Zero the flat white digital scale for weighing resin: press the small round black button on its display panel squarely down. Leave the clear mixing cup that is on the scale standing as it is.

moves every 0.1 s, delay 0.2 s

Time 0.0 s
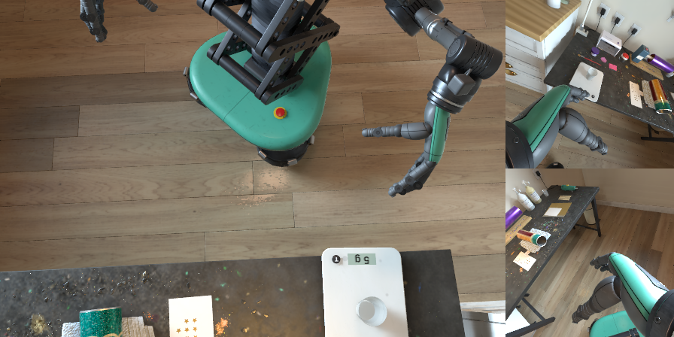C574 R437678371546568444411536471096t515488623i521606624m504606625r487607622l472604602e386668465 L552690306419556481456465583096t515512623i521394624m504394625r487393622l472396602e584711401

hold
Lt507496501i500497499m500499500
Lt537474501i501491496m500491499r500496499
Lt558443487i503475486m500478495r499487495l497496497
Lt550418467i505470479m500461483r497472485l494491493
Lt510413453i505473478m500465479r496470480l490484486
Lt485439464i503484485r496479484l491484485
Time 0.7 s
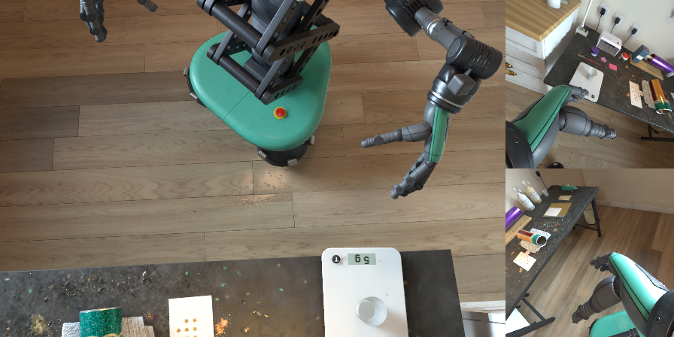C574 R437678371546568444411536471096t515488623i521606624m504606625r487607622l472604602e386668465 L552690306419556481456465583082t565475619i523378617m504377623r487384618l471395602e584711401

Li501495494m501491491l494492492
Lt489491495i499500500m500499499r499498498
Lt495506506i493526520m500521515r500511509l499501501
Lt492521512i490559528m499575520r502550521l502523513
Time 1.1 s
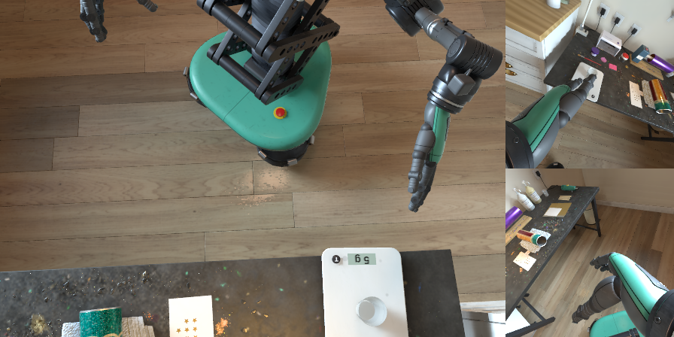C574 R437678371546568444411536471096t515488623i521606624m504606625r487607622l472604602e386668465 L552690306419556481456465583032t562400576i527360601m504347603r483358600l461381590e584711401

Lt483535511i492580520m501601485r506590499l511562506
Lt471543500i497562506m503579455r507585459l515575477
Lt473536494m502534454r505548450l511551456
Lr502512468l507517464
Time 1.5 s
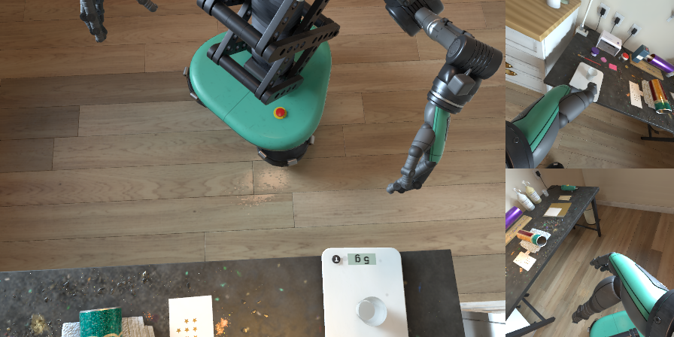C574 R437678371546568444411536471096t515488623i521606624m504606625r487607622l472604602e386668465 L552690306419556481457465583000t546425588i516428629m505441609r487433614l469428604e584711401

Lt492509496i500503499l503501485
Lt497502498i500503499m500500498r500500495l501500496
L499502497499500498500t498501499i501504499
L497505492497499495500t499501499
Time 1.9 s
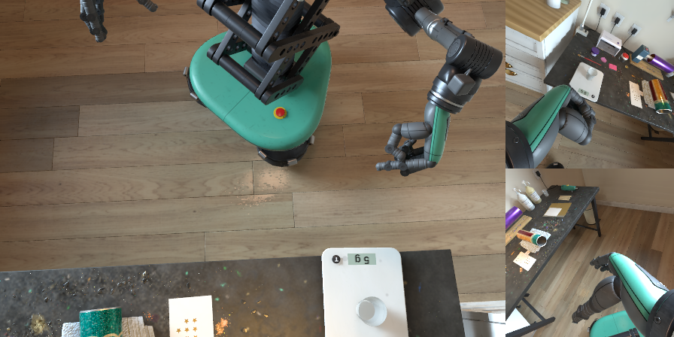C574 R437678371546568444411536471096t515488623i521606624m504606625r487607622l472604602e386668465 L552690306419556481456465583000t524454582i517448626m506457575r490460569l477462561e584711401

L494508486495498491500t499501499i500502499r500500499
L492512481493497488500t499501499
L492515479492497486500
L491516478491497485500t499500500i500501500
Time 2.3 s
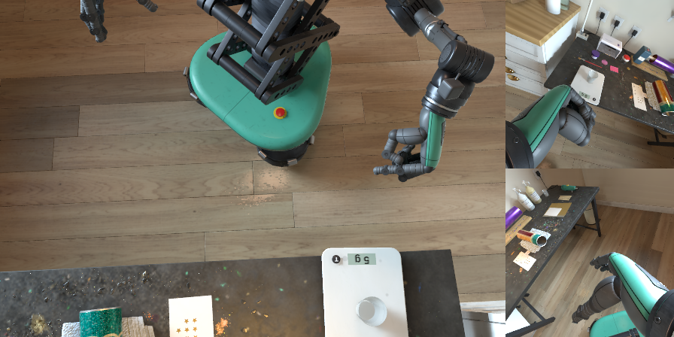C574 R437678371546568444411536471096t515488623i521606624m504606625r487607622l472604602e386668465 L551693301425562477452474584000t522455581i517452624m506456574r490460566l478462560e584710401

L491517477491497485500
L491519477491496485500i500501500
L492520478491496485500i500499500
L492521478491496484500
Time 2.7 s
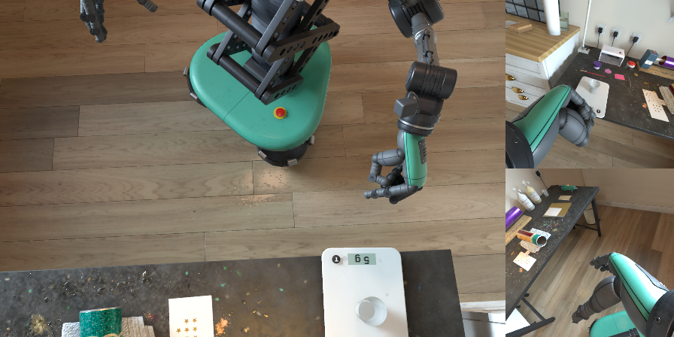C574 R437678371546568444411536471096t515488623i521606624m504606625r487607622l472604602e386668465 L548701291442573466445496584000t521456580i517453624m506456574r490460566l478462560e584710399

L492522479491496484500
L492523480491496485500
L492524481491496485500i500498501e491506496
L493525482491496485500e489507496
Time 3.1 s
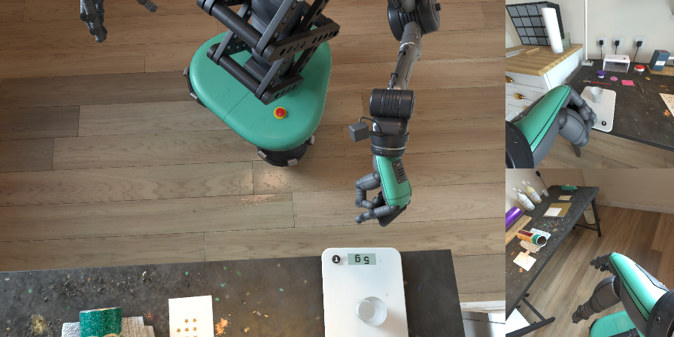C574 R437678371546568444411536471096t515488623i521606624m504606625r487607622l472604602e386668465 L545710281462579453443520580000t521456580i518454624m506456574r490460566l478462560e582712396

L494526484491497485500
L495529486491497485500
L495527489491497486500
L496524491492497487500
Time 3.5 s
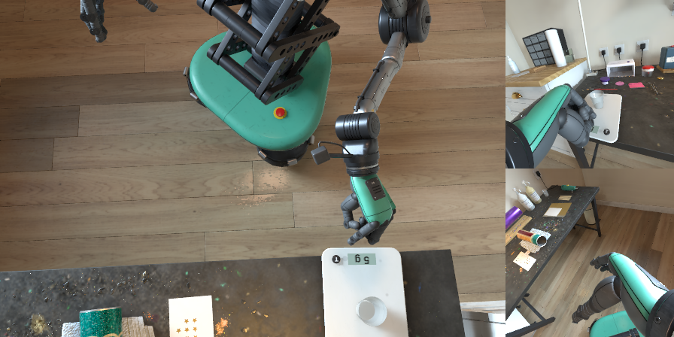C574 R437678371546568444411536471096t515488623i521606624m504606625r487607622l472604602e386668465 L543722273482579441446543573000t521456580i518452625m506456574r490460566l478462560e576716395

L497518494494498490500e488506500
L499513497496499494500
L500507499498499497500
hold
